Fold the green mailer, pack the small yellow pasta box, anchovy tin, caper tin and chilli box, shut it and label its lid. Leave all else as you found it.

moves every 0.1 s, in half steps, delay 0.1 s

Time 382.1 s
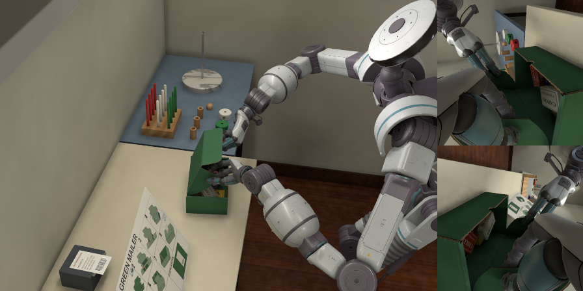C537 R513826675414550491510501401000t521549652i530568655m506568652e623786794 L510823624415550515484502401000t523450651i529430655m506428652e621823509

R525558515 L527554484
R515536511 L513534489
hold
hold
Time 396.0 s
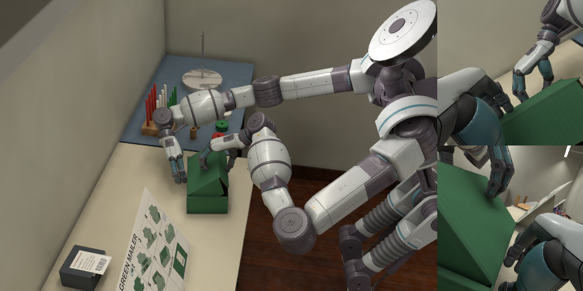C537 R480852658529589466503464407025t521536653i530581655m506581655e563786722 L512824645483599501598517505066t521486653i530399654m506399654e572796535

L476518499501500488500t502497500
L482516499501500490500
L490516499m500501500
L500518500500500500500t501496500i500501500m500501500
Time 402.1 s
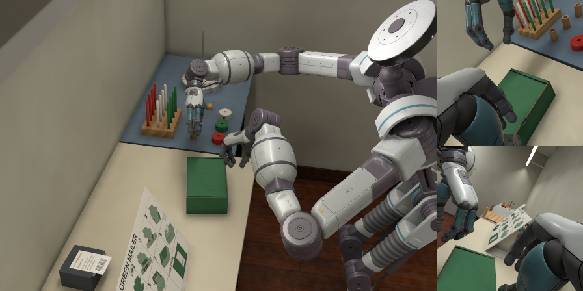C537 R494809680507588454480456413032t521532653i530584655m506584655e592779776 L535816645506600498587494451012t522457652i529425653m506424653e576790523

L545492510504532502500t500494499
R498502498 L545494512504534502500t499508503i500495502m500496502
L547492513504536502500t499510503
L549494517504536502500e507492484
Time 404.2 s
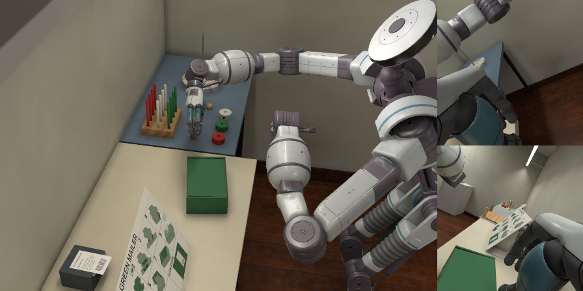C537 R494809680507588454480456413032t521532653i530584655m506584655e592779775 L574812663501599510509510401018t521461653i530423655m506422654e577791522

R484516503508512498500e500486506
R476522505510518497500e500478508
R470530510514524499500e501476510
R463536516516530499500e503472512
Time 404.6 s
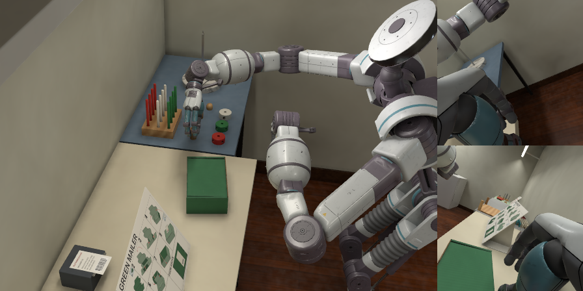C537 R490813681504591458471461413032t521532653i530584655m506584655e592775777 L574812663501599510509510401018t521461653i530423655m506422654e577791522

R457540522516534501500e503468514
R452540531516538505500e505464518
R450538539514540507500e507460520
R449534547513542511500e509458520
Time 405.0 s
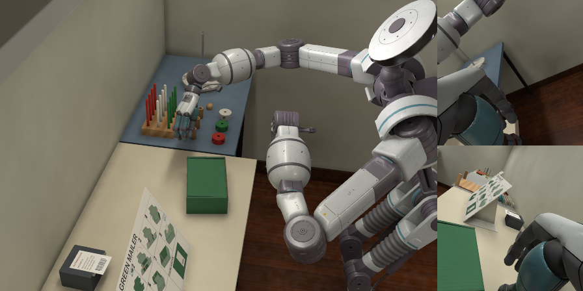C537 R480822686494595470450471418032t521532653i530584655m506584655e592768780 L574813663501599510509510401018t521461653i530423655m506422654e577792522

R449526553509542516500e513454521
R455520557505538520500e515454523
R461512556501534524500e517454523
R469504558497530526500e519454523
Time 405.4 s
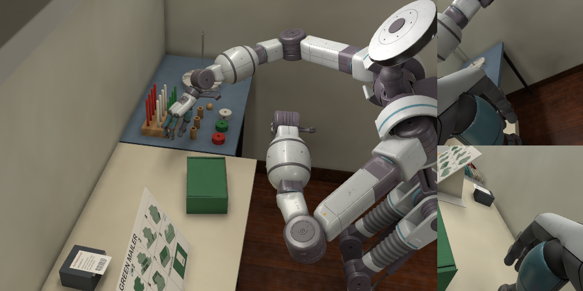C537 R469827697476595479432468434032t521532653i530584655m506584655e594759784 L574813663501599510509510401018t521461653i530423655m506422654e577792522

R479496555493524526500e517454521
R491494551489516525500e519458521
R502488544487510523500e521460519
R510486536485506521500e523462519
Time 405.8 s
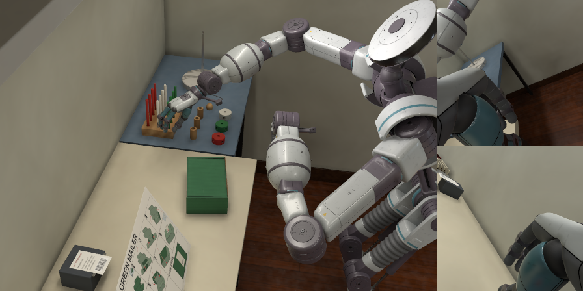C537 R465826708457587478430452447032t521532653i530584655m506584655e599750788 L574813663501599510509510401018t521461653i530423655m506422654e577792522

R520488531485500519500e519464515
R529490522485496515500e519474515
R531490518485494511500e519474513
R531492514486492507500e517478511
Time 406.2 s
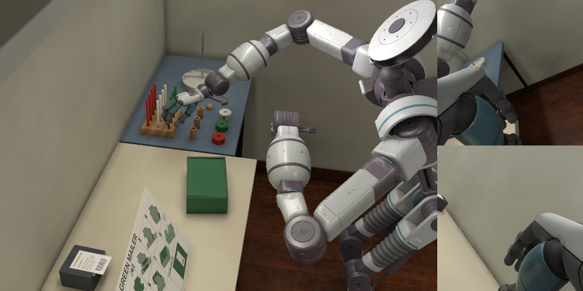C537 R469823714446578469437438453032t521532653i530584655m506584655e603744792 L574813663501599510509510401018t521461653i530423655m506422654e577792522

R529492510488492505500e515480509
R526498507490494503500e508484506
R518496505492494502500
R512500503
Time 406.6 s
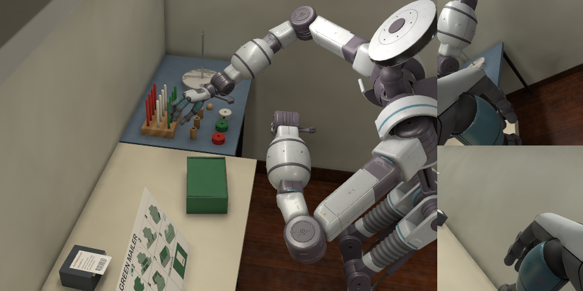C537 R475821715445573460442432455032t521532653i530584655m506584655e605741793 L574812663501599510509510401018t521461653i530423655m506422654e577791522

hold
R500500500
hold
hold
B501500501
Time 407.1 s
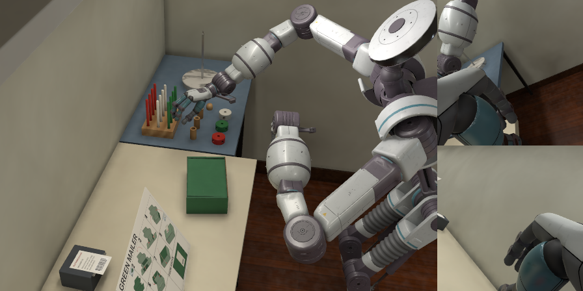C537 R476821715446573458442432455032t521532653i530584655m506584655e606740793 L574812663501599510509510401018t521461653i530423655m506422654e577791522

B505504508
B514511521
R496502494500500500500 B524519537
B533526551
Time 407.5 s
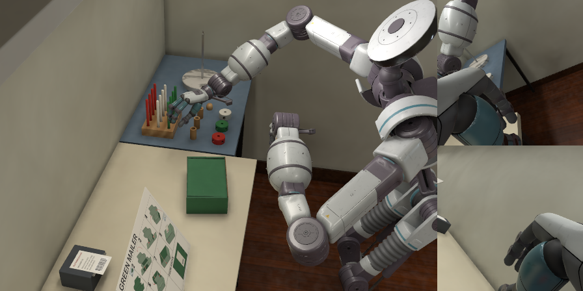C537 R468820701448572455445431453032t521531653i530584655m506584655e592740785 L569812654500600509515509402018t521461653i530422655m506422654e579791513

B539531561
B543535567
B544537570
B544536570
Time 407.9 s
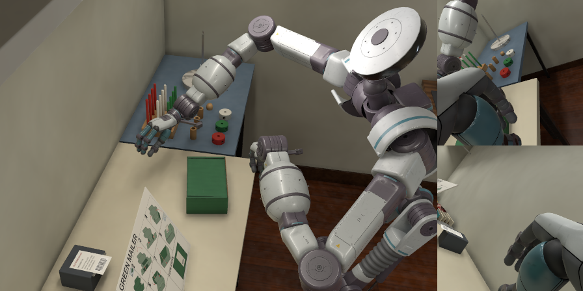C537 R441822643458573446455431443032t521531653i530584655m506584655e548740750 L549813616499599510534510406018t521461653i530422655m506422654e587791481

B541533565
B535529557
B528523545
B520516531
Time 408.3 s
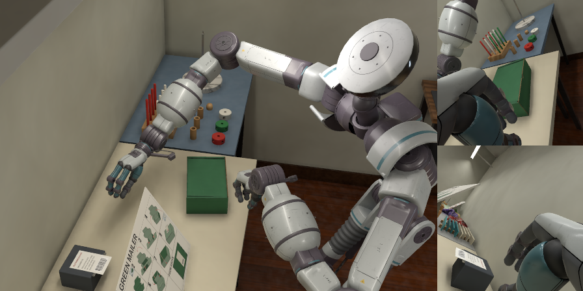C537 R428822588468573440465432435032t521531653i530584655m506584655e515740713 L539813580497599510549510413018t521461653i530422655m506422654e600792454

B510507515
hold
hold
hold
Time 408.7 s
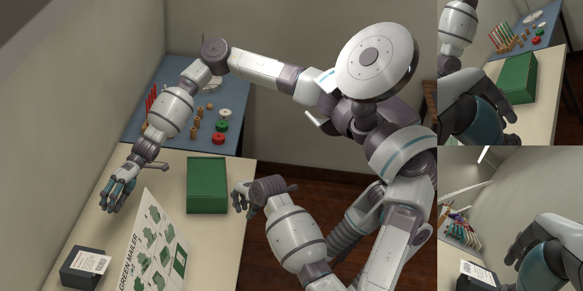C537 R427821581469573439467432435032t521531653i530584655m506584655e511741707 L538812576497599510551510415018t521461653i530422655m506422654e602792450

hold
hold
hold
hold
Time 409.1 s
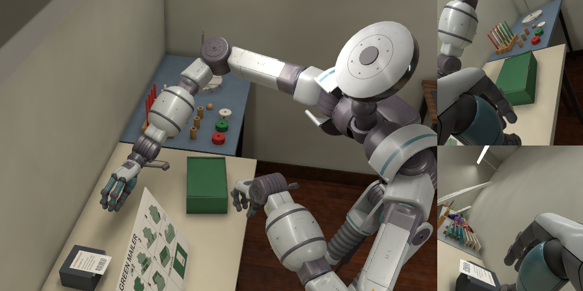C537 R427821580469573439467432435032t521531653i530584655m506584655e511741707 L538813575497599510551510415018t521461653i530422655m506422654e602791450

hold
hold
R500500500
R499508491497496501500
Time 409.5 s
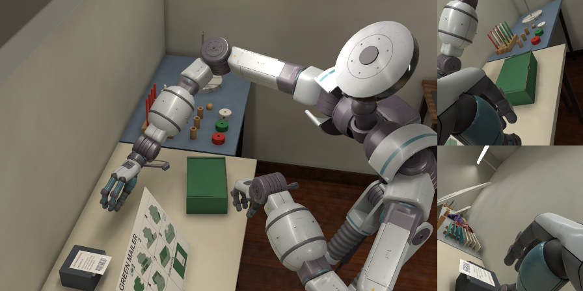C537 R427821581469573439467431435032t521531653i530584655m506584655e511741707 L538812576497599510551510415018t521461653i530422655m506422654e602791450

R498526469487488505500e481542468
R498546447478480511500e472576447
R499560439476480510500e473590439
R500556437476486510500e475582434
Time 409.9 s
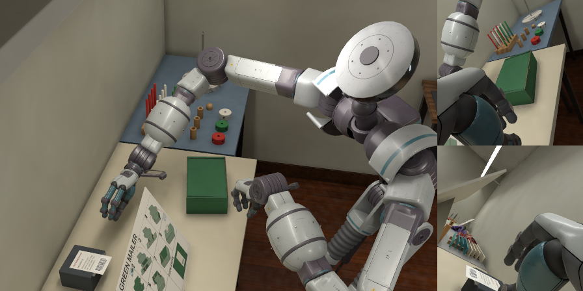C537 R427830570474561425480421442032t521531653i530584655m506584655e506753698 L538812576497599510551510415018t521461653i530422655m506422654e602791450

R505556440479494509500
R510552439482498508500
R515552441484500507500
R517546449488502504500
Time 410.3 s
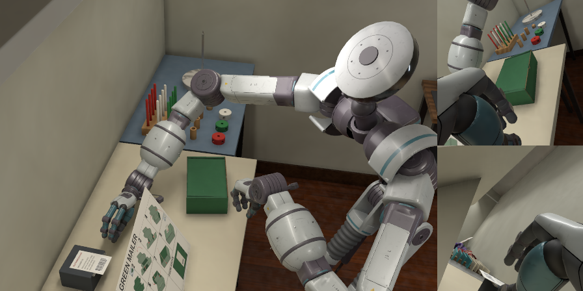C537 R429839558473551418484414451032t521531653i530584655m506584655e503768685 L538812576497599510551510415018t521461653i530422655m506422654e602791450

R510528472493502501500
hold
hold
hold
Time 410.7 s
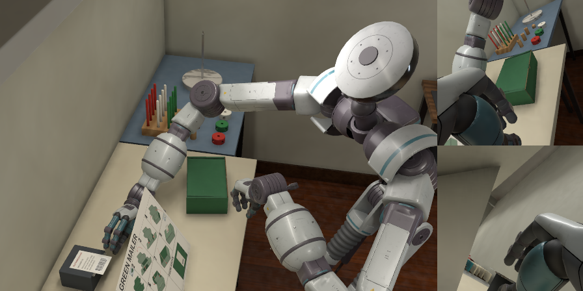C537 R431843555472548417485412454032t521531653i530584655m506584655e503773682 L538812576497599510551510415018t521461653i530422655m506422654e602791450

hold
R493504469e492504471
R486508445e487510447
R487508443e487512447
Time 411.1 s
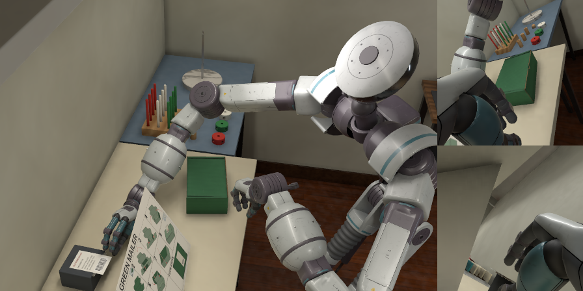C537 R429843549472548417485412455032t521531653i530584655m506584655e502774676 L538812576497599510551510415018t521461653i530422655m506422654e602791450

R490506461
R493498475
R493496486
hold
